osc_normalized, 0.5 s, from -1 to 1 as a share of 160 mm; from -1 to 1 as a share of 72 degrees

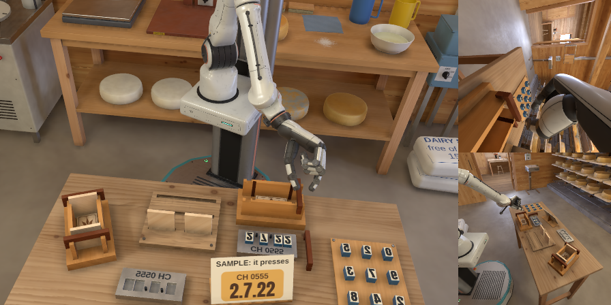R 457 494 152, 69 31 -66, -37 93 5, 11, tips 22 43 176, 22 89 178, 9 62 105, -14 57 93, -30 55 84. Base. Camera 1403 645 1074, -69 -30 -66, -44 90 6

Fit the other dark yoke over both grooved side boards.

[0.486, 0.313, -0.111, -0.060, 0.086, 0.016, 0.93, -0.010, -0.031, 0.010, -0.009, 0.022, 0.010, -0.001, -0.001, 0.008, -0.001, -0.001, 0.007, -0.003, -0.001, 0.000, 0.000, 0.000, 0.000]
